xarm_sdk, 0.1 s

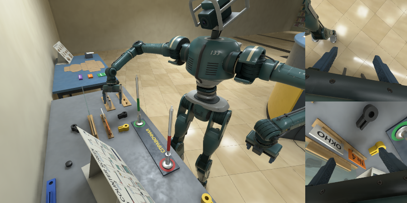R 436 -463 152, 23 24 -94, -69 72 1, 100. L 230 400 167, -44 7 -90, 17 99 0, 82. Base. Camera 895 388 721, -61 -60 -52, -70 71 0
right.set_servo_cartesian([436.3, -462.6, 152.1, 179.1, 19.7, -136.3])
right.set_gripper_position(770)
left.set_servo_cartesian([230.1, 400.5, 166.6, -179.9, -26.2, 170.4])
left.set_gripper_position(634)
base.move(0.0, 0.0, 0.0)

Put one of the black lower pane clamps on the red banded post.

right.set_servo_cartesian([426.4, -471.2, 134.8, 179.1, 25.3, -128.0])
left.set_servo_cartesian([230.2, 400.5, 166.6, -179.9, -26.2, 170.4])
